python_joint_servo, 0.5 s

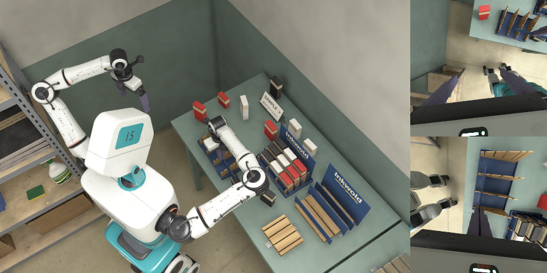R joints 102 25 -101 95 -80 84 1, 460 -85 148, 0 -1 -100, 93 -37 0, 2. L joints -10 138 40 101 -38 98 -143, 347 270 412, 0 0 -100, 0 -100 0, 128. Torso joints 405. Base. Camera -188 -675 1716, 37 39 -84, 62 -78 -8
right.servo_j([1.783, 0.436, -1.759, 1.663, -1.389, 1.465, 0.010])
right.gripper.move(0.002)
left.servo_j([-0.168, 2.411, 0.696, 1.771, -0.668, 1.713, -2.490])
left.gripper.move(0.128)
torso.move(0.405)
base.move(0.000, 0.000, 0.000)

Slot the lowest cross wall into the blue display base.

right.servo_j([1.705, 0.181, -1.760, 1.408, -1.417, 1.432, 0.023])
right.gripper.move(0.000)
left.servo_j([-0.168, 2.412, 0.697, 1.771, -0.666, 1.712, -2.489])
